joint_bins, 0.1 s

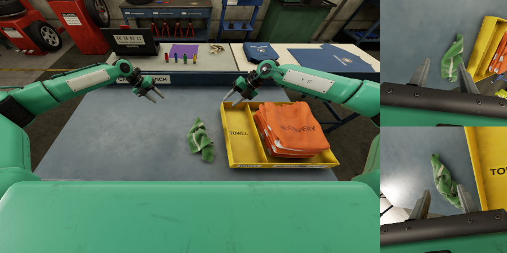R joints 84 53 -93 98 -71 62 -132, 604 -206 1021, 0 51 -86, -18 -85 -50, 50. L joints 79 47 -88 90 111 -62 34, 636 175 1009, 0 -58 -82, -1 -82 58, 51. Torso joints 717. Base. Head 0 56. Camera 127 3 1495, 56 0 -83, 0 -100 0

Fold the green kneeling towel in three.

128 128 128 128 128 128 128 117 128 128 128 128 128 128 128 117 128 128 131 128 128 128
